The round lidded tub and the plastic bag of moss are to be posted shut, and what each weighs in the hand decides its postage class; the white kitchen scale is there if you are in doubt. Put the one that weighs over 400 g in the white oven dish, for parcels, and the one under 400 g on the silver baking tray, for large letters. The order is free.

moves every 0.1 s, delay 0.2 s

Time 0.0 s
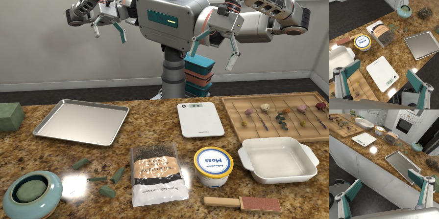C538 R434623544525562426432457441144e363626639 L537606450464585462428500569144e630588504

hold
L501506496499498502500
L501516491497496504500
L499528480494491506500
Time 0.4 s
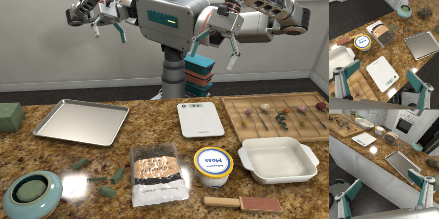C538 R434623544525562426432457441144e363626639 L537606450464585462428500569144e630588504

L494538469492487507500
L489541461491483506500
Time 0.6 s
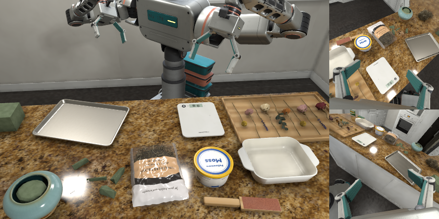C538 R434623544525562426432457441144e363626639 L537609449463584460426499567144e631592503

L487541456492480504500
L487539454493478502500e467557462
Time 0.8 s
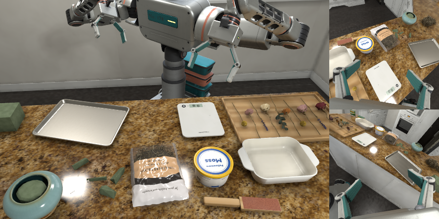C538 R435623544525562426432457441144e363626639 L536616443463580453420499560144e631601500

L487539452494477501500e459562460
L489534455494479501500e461545469
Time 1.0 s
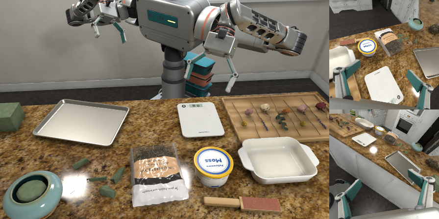C538 R434623544525562425432457441144e363626639 L534623435467577445414499551144e629608496

L492528464495482500500e470526479
L496522471496484499500e479512486
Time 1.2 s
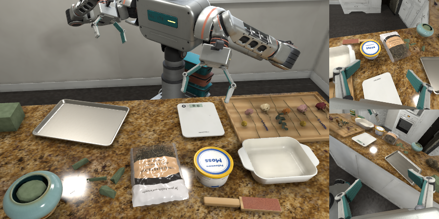C538 R435623544525562426432457441144e363626639 L531630427474575439408499539144e622619489

L498520475497486499500e486499490
L499519477497487500500e491489493
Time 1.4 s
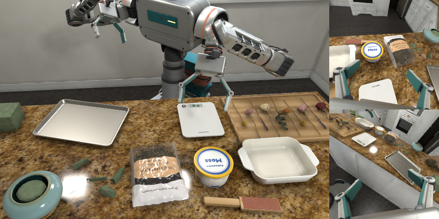C538 R434623544525562426432457441144e363626639 L530634421480573435404500530144e616625485

L500518479497488500500e497482496
L502517481497489500500e498478497
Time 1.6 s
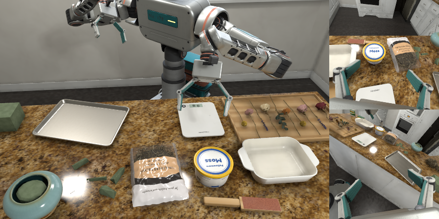C538 R435623544525562425432457441144e363626639 L529638417486572432402501521144e613626483

L504517482497489500500e497478497
L506519483498489500500e497478497
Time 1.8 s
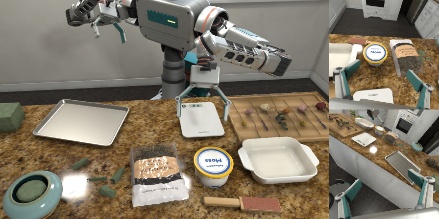C538 R434623544525562425432457441144e363626639 L529641413491571430401501514144e612623482

L508520484498489501500e498478498
L510521485497489501500e498478499
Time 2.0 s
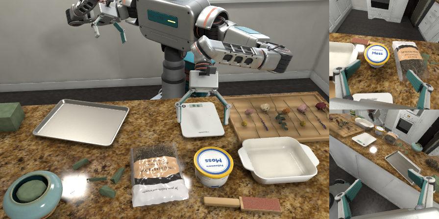C538 R435623544525562425432457441144e363626639 L530643410496570428400502507144e611619481

L513521486497489501500e498479499
L514520488497490500500e498480499
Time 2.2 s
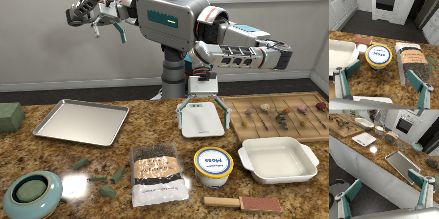C538 R434623544525562426432457441144e363626639 L531647407500569427400501501144e610615480

Re499500501 L514518491498491500500e498483500
L510512495e499490500
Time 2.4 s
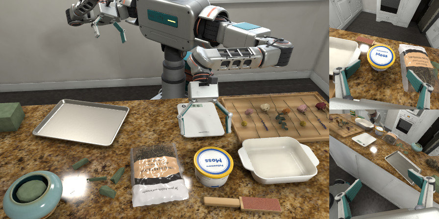C538 R435623544525562425432456441144e363626640 L533650405505567426400500494144e610611480

L505506498499497500500e500496500
L502501500e501499500
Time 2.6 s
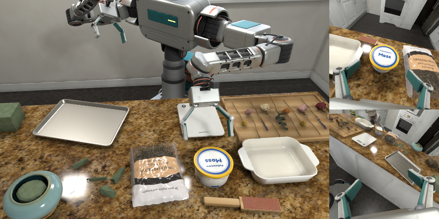C538 R434623544525562425432457441144e363626640 L535653403508566426401500489144e609608480

Le500499500
hold
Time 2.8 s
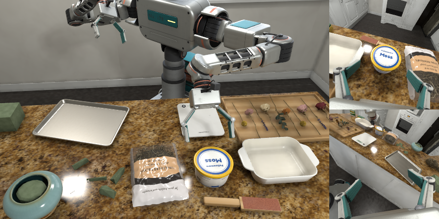C538 R434623544525562425432457441144e363626640 L536654403509566425401500488144e609607480

hold
L499509492
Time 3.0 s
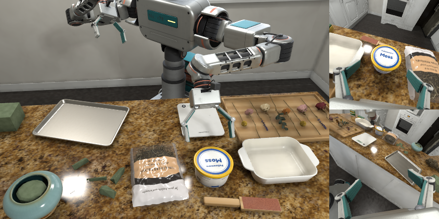C538 R434623544525562425432457441144e363626640 L536654403510566425401500487144e609607480

L499519484
L499528476
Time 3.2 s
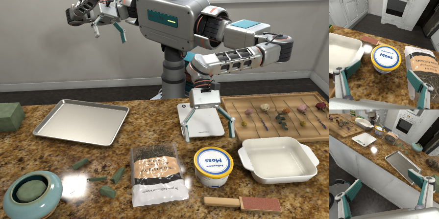C538 R435623544525562426432457441144e363626640 L536654403510566425401500487144e609607480

L500531472
L502530472
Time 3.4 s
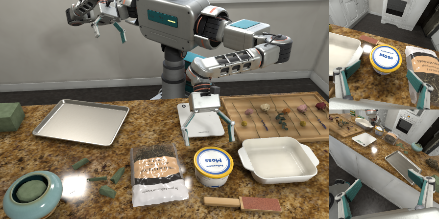C538 R434623544525562426432457441144e363626640 L536658399510566425401500487144e608607480

L502528473
L503524476
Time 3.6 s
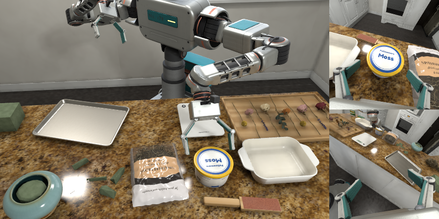C538 R434623544525562426432457441144e363626640 L536663394510566426401501487144e606608478

L503520480
L502513488
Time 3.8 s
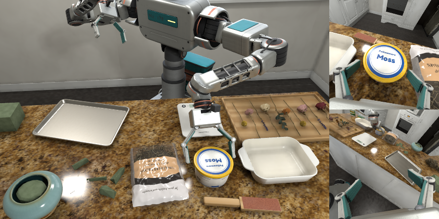C538 R434623544525562426432457441144e363626640 L536668390510566426401501487144e604610477

hold
hold
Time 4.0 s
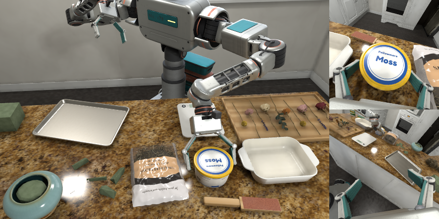C538 R434623544525562426432457441144e363626640 L537671386510566426401501487144e603611476

L500499499500500501460
hold
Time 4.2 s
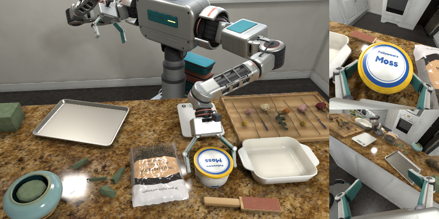C538 R434623544525562426432457441144e363626640 L537672386510566425401500487144e602611476

L500500499500500500500
hold
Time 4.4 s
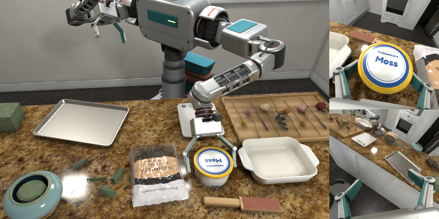C538 R435623544525562426432457441144e363626640 L537672386509566425401500487144e602611476

hold
hold
